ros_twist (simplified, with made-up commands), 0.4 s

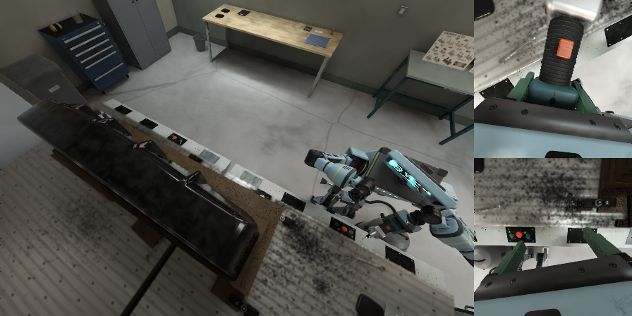R 440 -252 367, 31 0 -95, 22 -97 7, 110. L 378 45 319, 24 -20 -95, -64 -77 0, 70. Base. Camera 963 -682 1383, -44 -24 -87, -49 87 1

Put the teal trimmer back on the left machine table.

right_twist: {linear: {x: 0.002, y: 0.002, z: 0.002}, angular: {x: 0.00, y: 0.00, z: 0.00}}
right_gripper: {position: 0.110}
left_twist: {linear: {x: 0.029, y: 0.055, z: 0.001}, angular: {x: -0.01, y: 0.01, z: 0.51}}
left_gripper: {position: 0.060}
cmd_vel: {linear: {x: 0.000, y: 0.000}, angular: {z: 0.000}}
